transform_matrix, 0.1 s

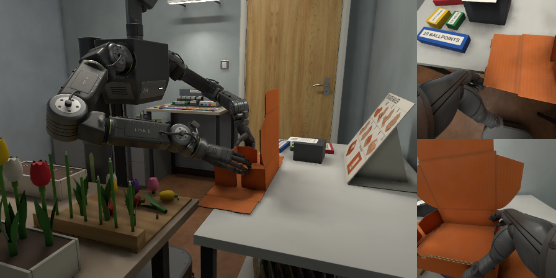R 496 -191 118, 23 69 -68, 97 -20 12, 81, tips 17 -23 96, 18 97 100, 6 100 100, -12 97 99, -23 89 85. L 452 164 59, -22 -56 -80, -69 -49 53, 71, tips 13 3 104, 17 -81 105, 4 -81 105, -10 -81 102, -23 -82 89. Base. Camera 723 -1075 413, -32 92 -23, 95 33 0
right matrix: 0.052 0.971 0.231 0.496 0.694 -0.202 0.691 -0.191 0.718 0.125 -0.685 0.118; gripper: 0.081; thumb: 0.017 -0.023 0.096; index: 0.018 0.097 0.100; middle: 0.006 0.100 0.100; ring: -0.012 0.097 0.099; little: -0.023 0.089 0.085
left matrix: 0.690 -0.691 -0.216 0.452 -0.667 -0.490 -0.562 0.164 0.282 0.531 -0.799 0.059; gripper: 0.071; thumb: 0.013 0.003 0.104; index: 0.017 -0.081 0.105; middle: 0.004 -0.081 0.105; ring: -0.010 -0.081 0.102; little: -0.023 -0.082 0.089
base: 0.000 0.000 0.000

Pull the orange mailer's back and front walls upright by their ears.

right matrix: 0.050 0.972 0.232 0.497 0.692 -0.201 0.693 -0.190 0.720 0.125 -0.683 0.114; thumb: 0.012 -0.022 0.097; index: 0.018 0.097 0.099; middle: 0.003 0.099 0.099; ring: -0.011 0.093 0.100; little: -0.023 0.090 0.084
left matrix: 0.690 -0.691 -0.215 0.452 -0.667 -0.491 -0.561 0.155 0.282 0.530 -0.799 0.077; thumb: 0.013 0.002 0.104
